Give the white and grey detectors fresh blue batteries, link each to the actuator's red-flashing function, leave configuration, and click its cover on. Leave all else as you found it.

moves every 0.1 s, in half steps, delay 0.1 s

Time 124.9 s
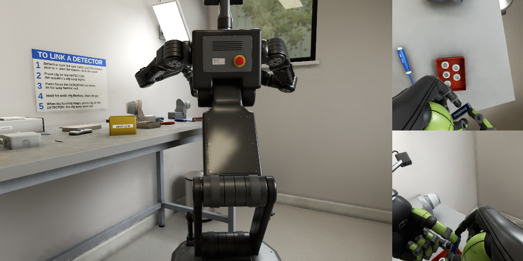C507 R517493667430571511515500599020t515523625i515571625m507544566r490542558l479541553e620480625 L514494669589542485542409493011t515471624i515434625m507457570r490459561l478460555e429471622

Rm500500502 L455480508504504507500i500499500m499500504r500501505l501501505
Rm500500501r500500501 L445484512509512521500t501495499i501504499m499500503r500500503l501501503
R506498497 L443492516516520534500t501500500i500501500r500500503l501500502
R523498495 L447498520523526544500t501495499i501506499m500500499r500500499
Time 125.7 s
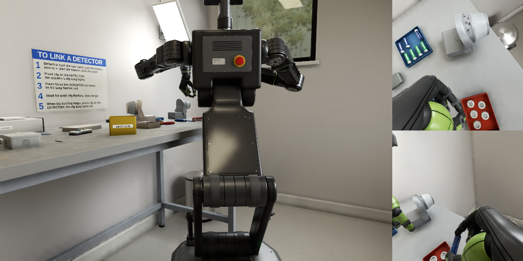C507 R527492665430570511515500599019t515523625i515571625m507544567r490542560l478540554e628479621 L492494676554582480571443458000t516460621i517447622m506457571r490460563l479461557e428460624

R541488491e540478475 L452510519524530546500t499508503i498492503m500500503r500500502l500500502
R521492496 L447510520525532543500t500504502i499496502r500500501
R506496497 L437514521522538537500t500504501e474486481
L429516524519542529500i500498500e462494470
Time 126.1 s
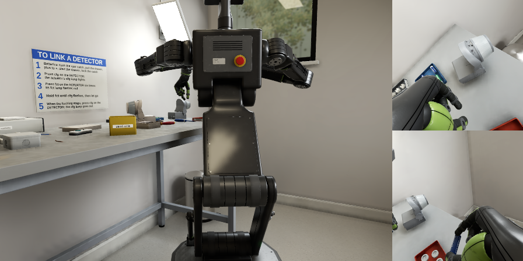C507 R535490664430570511515500599019t515523625i515571625m507544567r490542560l478540554e636475615 L479497682519597488570478433007t515468624i515438626m506457574r490460566l479461559e427456624

L419518528517548520500e449498455
L410522531510554510500
L403524535507560504500
L397520537506562500500
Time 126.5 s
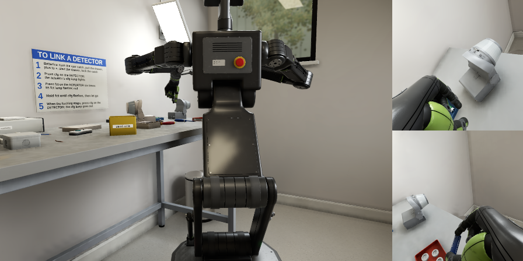C507 R534490664430570511515500599019t515523625i515571625m507544567r490542560l478540554e636476615 L457503690502600494535494407008t515470624i516437625m506457574r490460566l479461559e414456611

L397522537506560500500
L402522536506558500500
L409520535504554499500e493506487
L413516534504550499500e504506504
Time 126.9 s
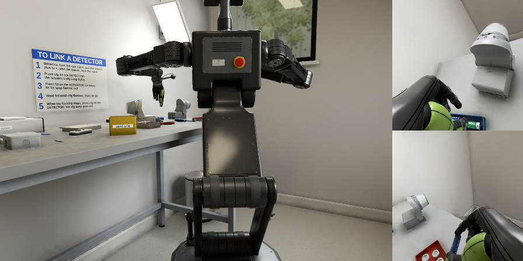C507 R534490664430571511515500599019t515523625i515571625m507544567r490542560l478540554e636475615 L435509699499600496492496400008t515470624i516437625m506457574r490460566l479461559e408458604

L417516532506548500500e515514519
L426516527506546500500e525518532
L442508523504538502500
L461506515504526502500
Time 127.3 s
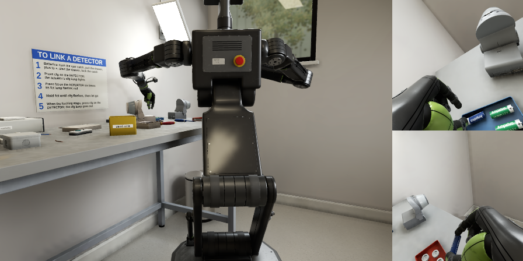C507 R534490664430571511515500599019t515523625i515571625m507544567r490542560l478540554e636475615 L420512705500600499462499407008t515470624i516437625m506457574r490460566l479461559e411460608

L484502504
R503498497
hold
hold
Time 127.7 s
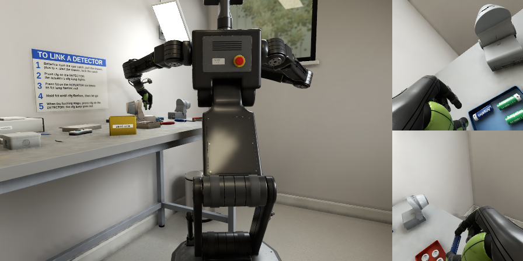C507 R534490664430571511515500599019t515523625i515571625m507544567r490542560l478540554e637475615 L417513707500600500455500411008t515470624i516437625m506457574r490460566l479461559e415461612

hold
hold
R503498500 L504496499
hold
R504498499
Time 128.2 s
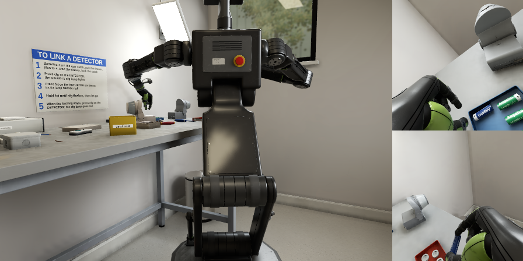C507 R534490664430571511515500599019t515523625i515571625m507544567r490542560l478540554e636475615 L417513707500600500455500411008t515470624i516437625m506457574r490460566l479461559e415461612

hold
hold
L509508489
L517520481499502499500
